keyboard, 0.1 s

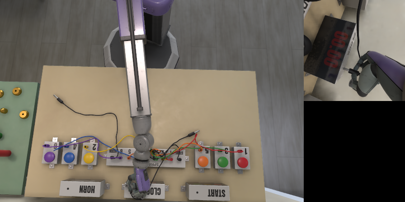R -85 985 -153, -67 44 -60, 65 -4 -76, 0, tips 16 36 105, 19 57 103, 7 33 70, -8 29 63, -17 31 56. Base. Camera 1120, 0 97 23, 100 0 0

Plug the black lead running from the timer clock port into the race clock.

> f4 thumb 0 3 -2 index 1 -2 -3
